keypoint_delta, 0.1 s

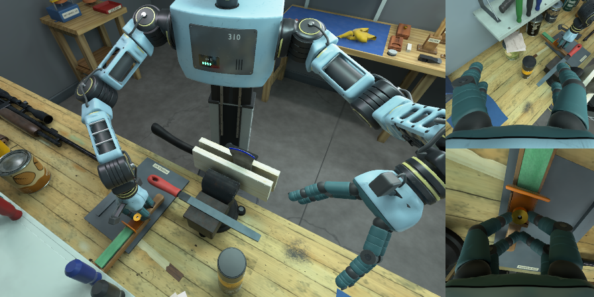R -263 704 320, 0 100 -1, -97 0 26, 16, tips 18 -16 129, 19 16 130, -19 5 127, -19 -5 127. L 153 366 130, -71 67 -23, -31 0 95, 112, tips 19 66 131, 19 -66 131, -19 -66 131, -19 66 131. Base. Camera 753, 0 77 64, 100 0 0

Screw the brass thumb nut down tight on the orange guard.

R501505500485500504514500499t501520491i500466481m500480487r500520487 L499500500501500499501500499m500500500r500500500 B500500500
